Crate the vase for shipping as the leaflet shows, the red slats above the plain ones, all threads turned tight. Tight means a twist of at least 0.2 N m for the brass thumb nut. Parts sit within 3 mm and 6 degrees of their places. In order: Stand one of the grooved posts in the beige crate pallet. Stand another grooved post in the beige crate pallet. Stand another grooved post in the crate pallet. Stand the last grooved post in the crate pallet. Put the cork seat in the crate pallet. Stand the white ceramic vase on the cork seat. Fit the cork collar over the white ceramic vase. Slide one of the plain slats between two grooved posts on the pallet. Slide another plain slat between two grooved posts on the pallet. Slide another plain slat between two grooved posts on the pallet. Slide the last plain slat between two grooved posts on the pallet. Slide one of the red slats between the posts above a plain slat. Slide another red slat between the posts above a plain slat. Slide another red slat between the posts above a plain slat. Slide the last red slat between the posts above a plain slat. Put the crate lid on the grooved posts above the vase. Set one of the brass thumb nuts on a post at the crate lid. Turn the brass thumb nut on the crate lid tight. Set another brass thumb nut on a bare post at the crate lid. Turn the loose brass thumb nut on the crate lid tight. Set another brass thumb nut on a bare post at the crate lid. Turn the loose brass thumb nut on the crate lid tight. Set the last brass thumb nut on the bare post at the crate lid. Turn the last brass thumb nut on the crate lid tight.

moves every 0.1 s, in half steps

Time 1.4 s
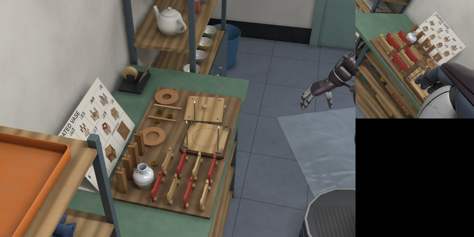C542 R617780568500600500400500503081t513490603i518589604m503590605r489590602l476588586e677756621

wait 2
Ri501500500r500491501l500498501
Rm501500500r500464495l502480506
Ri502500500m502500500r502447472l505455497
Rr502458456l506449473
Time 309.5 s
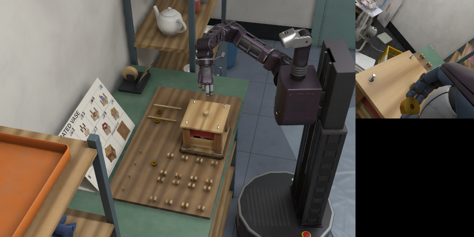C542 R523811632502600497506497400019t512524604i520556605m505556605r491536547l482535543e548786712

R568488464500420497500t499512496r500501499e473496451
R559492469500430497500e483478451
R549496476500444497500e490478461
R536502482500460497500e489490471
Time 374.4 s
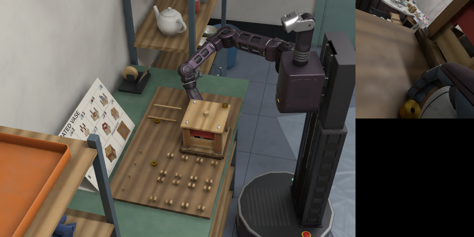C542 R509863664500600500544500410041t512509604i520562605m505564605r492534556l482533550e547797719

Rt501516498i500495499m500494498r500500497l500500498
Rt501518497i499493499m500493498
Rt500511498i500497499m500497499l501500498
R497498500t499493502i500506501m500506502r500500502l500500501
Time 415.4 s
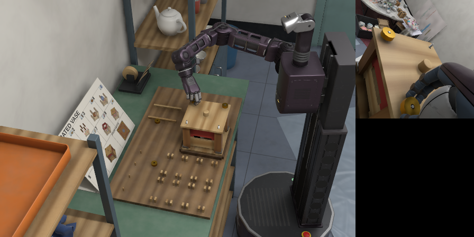C542 R505823634500600500544500410020t513524604i520556605m505556605r492534554l482532548e538781701

R502500499500528500500r500500498l501500498
R500500497501572502500r500500498e528476551
R502500499501602502500t501509498r500500498l500500498
R502500499500612503500t501511497m500493498r500500498l500500498e545432547
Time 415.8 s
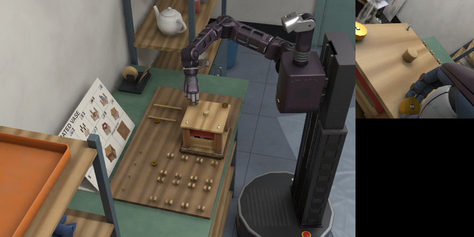C542 R505823634500600501493501400019t513524604i520555605m505556605r492534551l483533546e543777708

R500500497498604501500t501513496i499493498m500492497r500500498e543408516
R500498497498592501500r500500498l500501498
R500498497498582501500r500500498
R502500499498580501500r500501498e523420457
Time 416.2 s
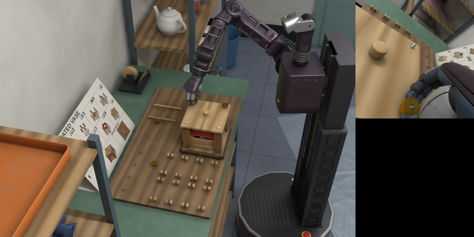C542 R505823634500600501434500425019t513523604i520555605m506556605r492534549l482533544e550758707

R502500499500580500500e506458467
R500498497500580500500e490494475
R500498497498590501500
R500500497498604501500
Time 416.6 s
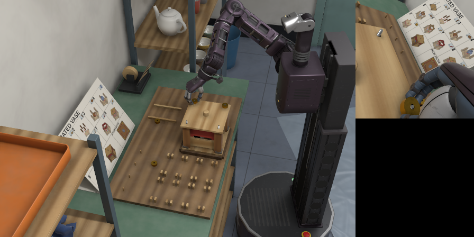C542 R505823634500600500403500476019t513524604i520555605m506556605r492535548l482534544e550753700

R500500497500614500500e485472405
R500498497500616500500e491470389
R500498497501616502500e496474383
R500500497501614502500t501512497i499495499m499493498r500501499l500501499e505478379
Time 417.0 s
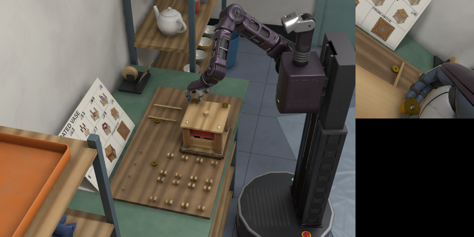C542 R505823634500600500416500555019t512523604i520554605m506556605r492535548l482534544e547747679

R500500497501588502500t501505499i500498500m500497499e511484402
R502498499501548502500t500499500i500501500m500501500r500499500l500500501e511490443
R502498499500512500500t501497500i500503500m500502500r500499501l500499501
R502500499500490500500t501496500i500505500m500504500
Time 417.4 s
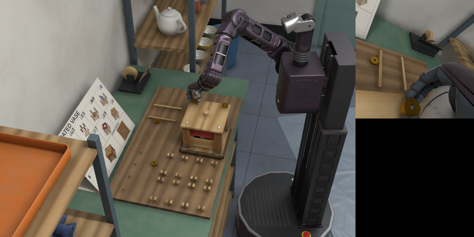C542 R505823634500600501436499577024t512521604i520557605m506558605r492534548l482534544e549745666

R502500499500456500500t501495500i500506500m500505500r500500502l500500501
R502500499499418498500t500496500l500500503
R503498500499396498500r500500504e495514608
R504498502500390500500
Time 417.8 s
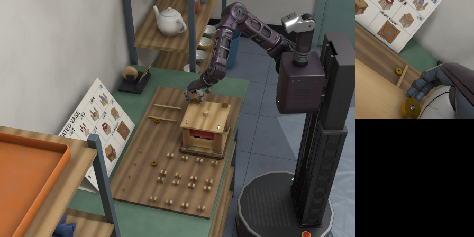C542 R505823633501600500405500530033t513517604i521562605m506562605r492534551l482533547e549745678

R503500500500388500500l500500501
R503500498500388500500r500500502l500500501e510528601
R503500498500396500500i499500500r500500503l501499503
R502500499500404500500
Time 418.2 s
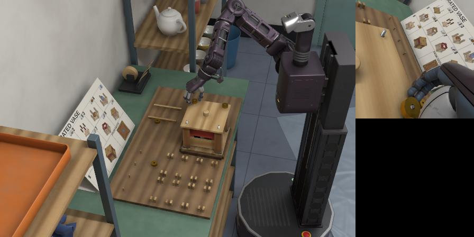C542 R506823634500600501411501455033t513516604i520562605m506562605r492534555l482533549e551751699

R500500500497410500500l500500501
R499498498497414500500l500500501
R499498498497416500500
R499500498500414500500
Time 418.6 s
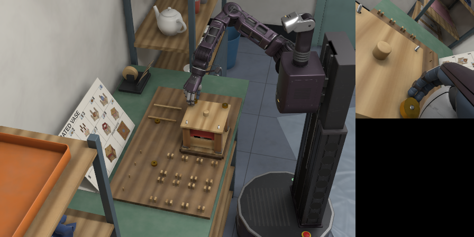C542 R505823634500600501459501409033t513516604i520562605m506562605r492534555l482533550e548766710

R500500500500408500500
R502500499500400500500
R502500499500394500500e458562458
R500500497500402500500t500509500i500491500m500490500
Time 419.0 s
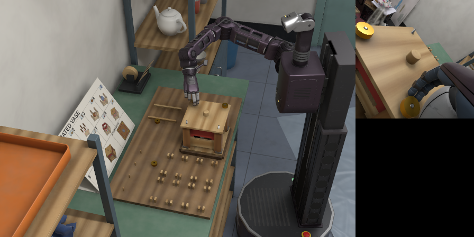C542 R505823634500600500522500402032t513517604i520562605m506562605r492534555l482533550e542778707

R502500496500432500500t500503500i500499500m499498500l500500499
R503500498500464500500i500498500m499497500
Rt500503500i500495500m500494500
R502500499i500495500m500494500
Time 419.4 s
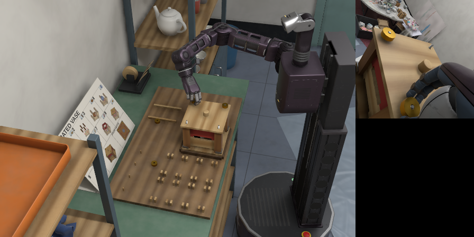C542 R505823634500600500544499410022t513522604i520556606m505556606r492534555l482533550e538782701

Rt500504500i500499500m500500499
Ri500498499m500497498
R502500499501502502500t501508498i499495499m500494498r500500499
R502500499503534500500t501516495i499490497m500489496r500500497l500500498e514482524
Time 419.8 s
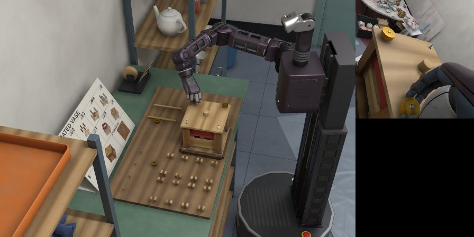C542 R505823634500600501536501407019t512523604i520555605m505555605r492534554l482533549e539780702

R500500500503576500500t503525490i498486495m499485494l501500498
R501500502501600502500t503526489i498486495r500500498l501501498
R502500499500606503500i498486495r500500498l501501498e543436543
R503498498498602501500t503524490i498485495r500500498
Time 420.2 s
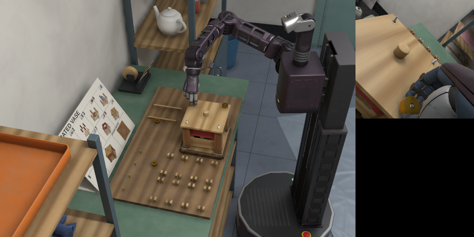C542 R505824634500600502474502403017t512525604i521555605m504554605r492534552l483533547e545773710

R502498496498592501500r499500498l500500498e538400491
R502498496498584501500r499500498l500500498
R503498498498580501500e523420459
R502498499500580500500t505525490r500501498l500500498e505468472
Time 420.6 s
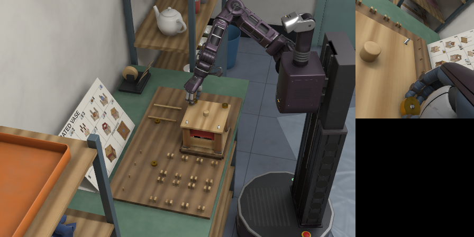C542 R505824634500600501424501435017t510524604i521554605m504554605r491534550l482534545e551755705

R502498499500588500500e489494471
R500498497501598502500
R500498497500606503500t507525490r500501499l500501499
R500498497500608503500e488470406
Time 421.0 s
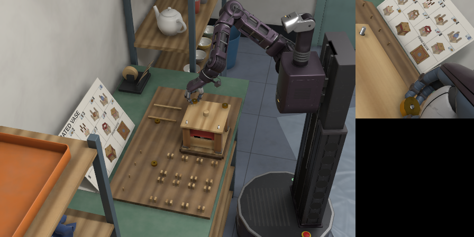C542 R505824634500600500400500498017t509524604i521554605m504554605r492535548l482534543e548752695

R500498497500586503500e496470415
R500498497501546502500
Rt512526489r500501499l500501500
hold
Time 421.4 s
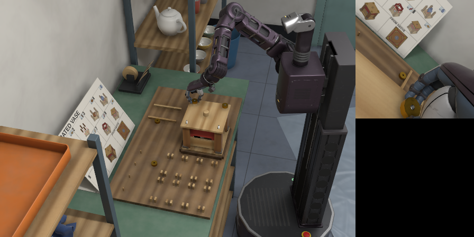C542 R505824634499600501404499527016t506524603i521553605m505554605r492536547l482535543e548748684

hold
R502498499500532500500t514526489m500486494
R502498499500558500500
R500498497500546500500t515527489e496496456
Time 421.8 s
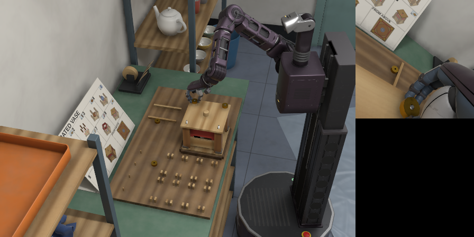C542 R505824634500600501413499549017t507524603i521553605m506554605r492537547l482535543e547748680

R500498497500520500500
hold
Rt517527488i496487495
hold
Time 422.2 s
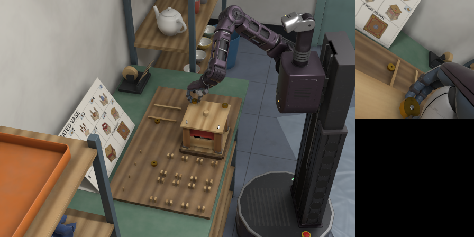C542 R505823634500600501415499553017t507524603i520553605m506554605r492537547l482535543e547748677

Rt510514496i498493498m499493497
Rt499500500i501500500m500500501
Rt500498500i501502500m500502500
Rt500497500i501504500m500504500
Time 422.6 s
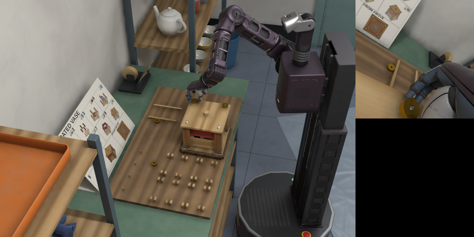C542 R505823634500600501415499553022t505521604i521555605m506556606r492537547l482535543e547748677

Rt503493500i500509500m500508499r500500501l500500501
Rt506493500r500498505l501497503
Rt505496501i499504501m500504500r500499503l500499503
Ri499501500r500498505l500499505
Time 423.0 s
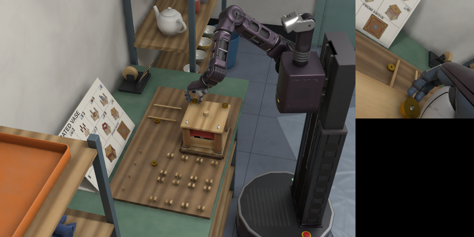C542 R505823634500600501415499553035t511515604i520563606m506563605r492535551l482534546e547748677

R502486499t502501501r500499504
R502464499t501501500r500499504l501499503e522474497
R503448498t501501500l501499502e533462494
R502446496e528468498
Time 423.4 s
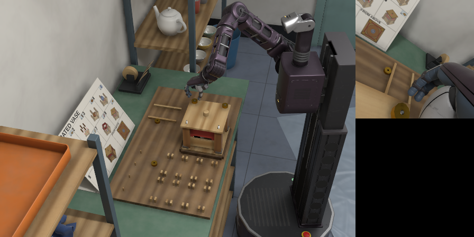C542 R505816634500600501415499553034t512516605i520562605m506563606r492534555l482533550e551743677

R502460496
hold
hold
hold
R502498499
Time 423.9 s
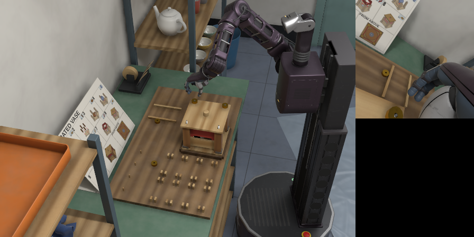C542 R505812634500600501415499553034t512516605i520562605m506563606r492534555l482532550e552741677

R500498500t500499500i500501500
R493494500500498500500
R481496504500496500500
R461512510500492500500
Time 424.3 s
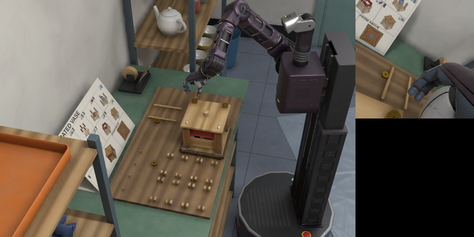C542 R503812634500600501415499552035t512515605i520563605m506563606r492534555l482532550e552741678

R441532517500488500500
R427550522500486500500
R425558521500486500500
R437552518501488502500e463560516
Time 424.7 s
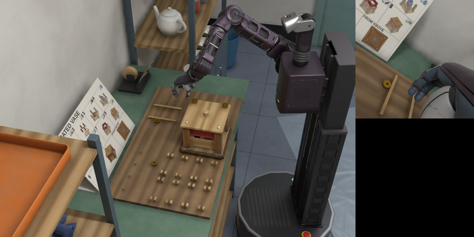C542 R489821638501600501410500544035t512515605i520563605m506563606r492534555l482532550e545751681

R453538513500490503500
R462532509500492503500e479544515
R461534510501492502500e478548513
R447548515500490500500
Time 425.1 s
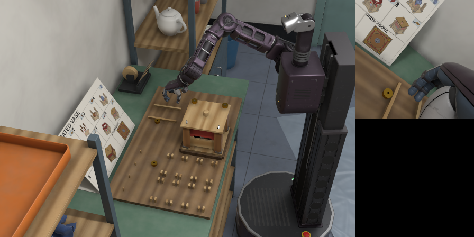C542 R480829641500600501408500538035t512515605i520563605m506563606r492534555l482532550e540761683

R431562519498488501500
R425570521498486501500e472584502
R431570519501486502500e476586497
R453560513501490502500e483572497
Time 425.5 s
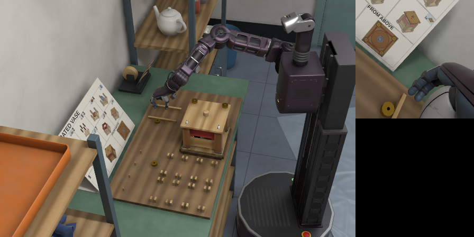C542 R464844646501600501404501529035t512515605i520563605m506563606r492534555l482532550e534780683

R475548506e489558498
R490540500500498503500
R497536500
R500522497
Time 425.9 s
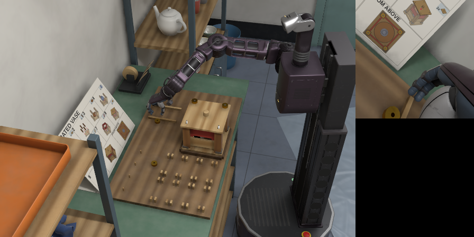C542 R461852647500600501404500527035t512515605i520563605m506563606r492534555l482532550e533786683

hold
hold
hold
R503512498
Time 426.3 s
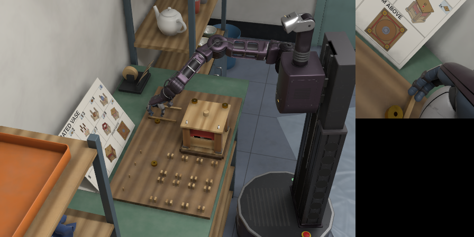C542 R461853647500600501404499527035t512515605i520563605m506563606r492534555l482532550e533787683

R505526497
R505534497497500500500e498534504
R502534496
R502532499
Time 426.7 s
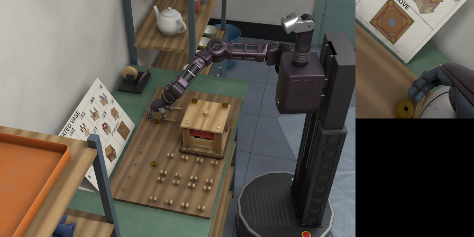C542 R461860647500600500404500527035t512515605i520563605m506563606r492534555l482532550e532792683

R502524499
R503512498
hold
R502500499
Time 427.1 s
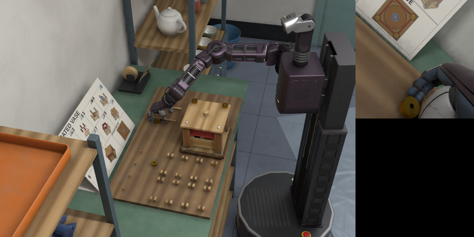C542 R462863646500600500404500527035t512515605i520563605m506563606r492534555l482532550e532795683

Rt500506500i500495500m500493500
Rt500512500i500489500m500488500
Rt500502499i500498500m500499499
Rt501507498i500497499m500497498r500500499l500501499
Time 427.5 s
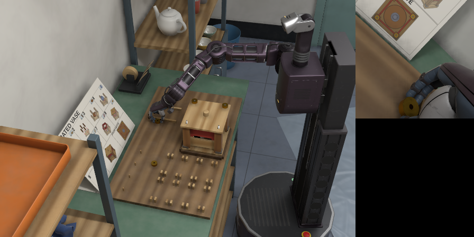C542 R461863647500600500404500527024t512521604i520558605m506557605r492534555l482532550e532795683

Rt501512497i499496499m499495498r500500498l500500498
Rt501513497i499494499r500500497
Rt501508498i499495499m500496499l501500498
Rt501508498r500500498l501501498
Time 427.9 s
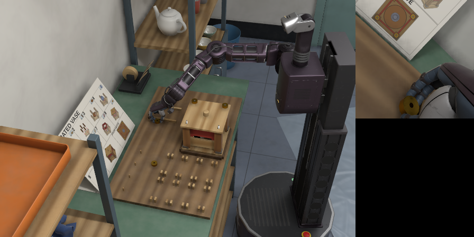C542 R462863647500600500404500527019t512524604i520557605m505555605r492534552l483533547e532795683

Rr500500498
Rt501509498i499494499m500496499r500500498l500500498
Rr500500498l500500498
Rr500500498
R502492499t501510497r500500498l500501498
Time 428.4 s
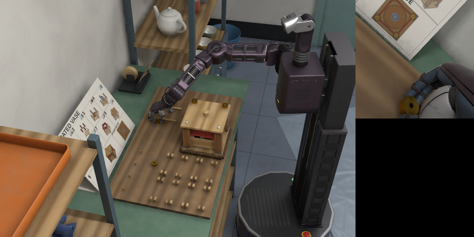C542 R461863647500600500404500527019t512524604i520557605m505555605r492534549l482533545e532795683

R502478499m500495498r500501498
R502464496t501512497i499493498m500494498
R502454496i499492498l500501499
R503456498r499501499
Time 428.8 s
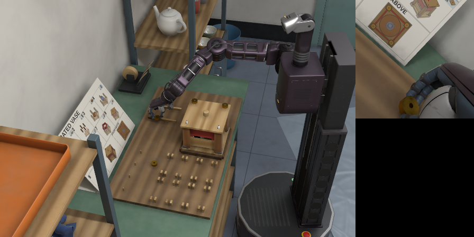C542 R462855646500600500404500527019t512524604i520556605m505555605r492535548l482535543e532791684

R502462499
R502476499t501513496r500501499
R502488499t501514496m500494498
Rr500501500
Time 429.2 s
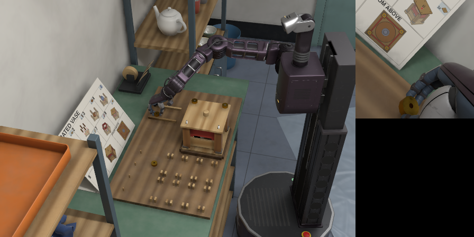C542 R462851647500600500404500527019t512524604i520556605m505555605r492536547l482535543e533789685

hold
hold
B501503505
B504511518
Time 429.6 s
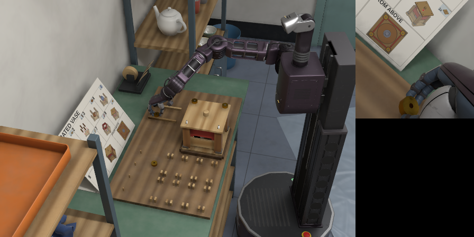C542 R461851644500600499403500526019t512524604i520556605m505555605r492536547l482535543e532788684

B507522535
B510532551
B512538559
B512538559
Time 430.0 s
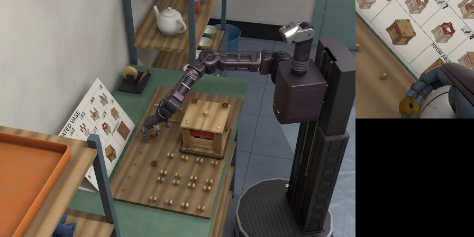C542 R456852597500600500400500508019t512524604i520556605m506555605r492536547l482535543e519789649

B511533552
B508524539
B504513521
hold
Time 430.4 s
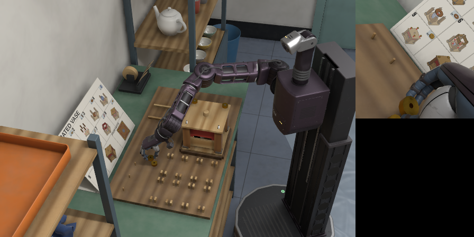C542 R458851577500600500400500501019t512524604i520556605m506555605r492536547l482535543e516788634

hold
hold
hold
hold
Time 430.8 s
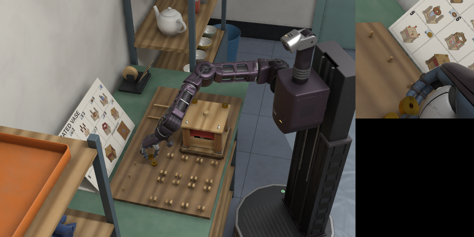C542 R457851579500600500400500501019t512524604i520556605m506555605r492536547l482535543e516788634

Rt503514496
hold
hold
hold
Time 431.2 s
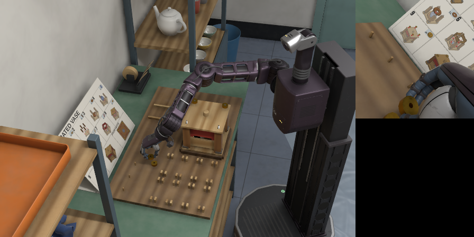C542 R457851579500600500400500501019t513524604i520556605m506554605r492536547l482535543e516788634

R503496498
R506480501500494500500
R510460503500486500500
R520446511500470500500
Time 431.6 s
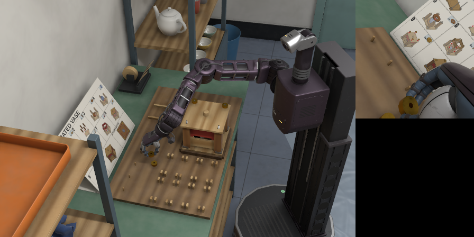C542 R459846579500600500400500494019t513524604i520556605m506554605r492536547l482535543e516786637

R531442517500450500500
R544440525500432500500e510464591
R551440528500420500500e516472596
R555442530500412500500e519486594
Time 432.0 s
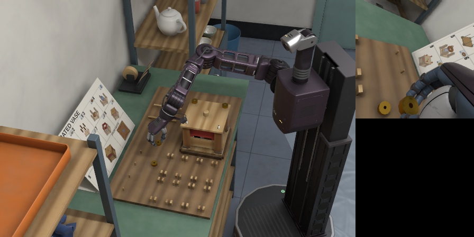C542 R467834584500600500415500447019t513524604i520556605m506554605r492536547l482535543e518779654

R555448530500410500500e518498578
R553452531499410498500
R554454528499410498500
R554456528499410498500
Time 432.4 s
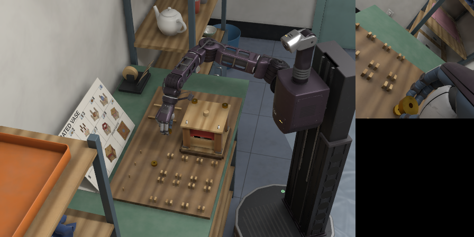C542 R478824591500600499463499407019t513524604i520556605m506554605r492536547l482535543e521781668

R555456530499408498500
R555456530499408498500t501514496i499492498
R555456530499410498500e498494494
R550460526500416497500e498472484
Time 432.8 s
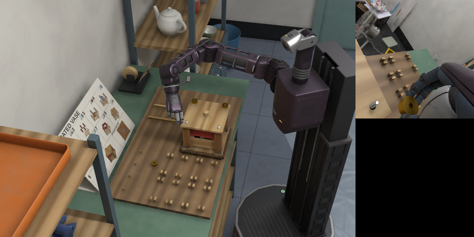C542 R489816597500600498526499403019t512524604i520556605m506554605r492536547l482535543e522783670

R548464523500424497500e503448480
R539476517500440497500e509432479
R529484514500456497500e516424477
R516500508502476499500e510452483
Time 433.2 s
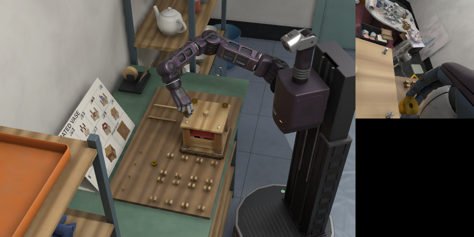C542 R496811601502600499560498420019t512524604i520556605m506554605r492536547l482535543e524770666

R507514503e503486493
R503516500
hold
R503500498500500500500
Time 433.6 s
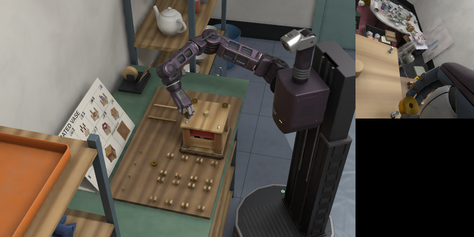C542 R496814601502600499562498421019t512524604i520556605m506554605r492536547l482535543e524769665

hold
hold
R502510499497500495500
R500522500494500492500
R499526498494500492500
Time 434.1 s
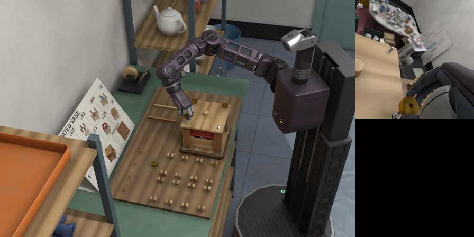C542 R496816601505600497562495422019t512524604i520556605m506554605r492536547l482535543e523771665

R500522497495500493500
R502516499
R503512500
hold
